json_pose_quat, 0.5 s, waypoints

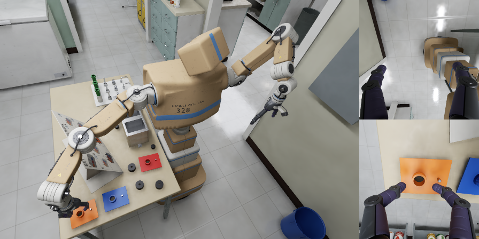R 303 -678 65, 0 0 -100, -5 100 0, 51, tips 0 -34 146, 0 34 147. L 287 330 343, 0 0 -100, 0 -100 0, 126, tips 0 75 146, 0 -74 147. Base. Camera 665 -416 1093, -54 32 -78, 40 91 10
{"right": {"position": [0.303, -0.678, 0.065], "rotation": [0.001, 0.027, -1.000, 0.001], "gripper": 0.051, "thumb": [0.000, -0.034, 0.146], "index": [0.000, 0.034, 0.147]}, "left": {"position": [0.287, 0.330, 0.343], "rotation": [0.000, -1.000, 0.000, 0.001], "gripper": 0.126, "thumb": [0.000, 0.075, 0.146], "index": [0.000, -0.074, 0.147]}, "base": [0.000, 0.000, 0.000]}

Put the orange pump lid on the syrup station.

{"right": {"position": [0.302, -0.678, 0.034], "gripper": 0.041, "thumb": [0.000, -0.029, 0.146], "index": [0.000, 0.029, 0.147]}, "left": {"position": [0.287, 0.330, 0.342], "rotation": [0.000, -1.000, 0.000, 0.000]}}
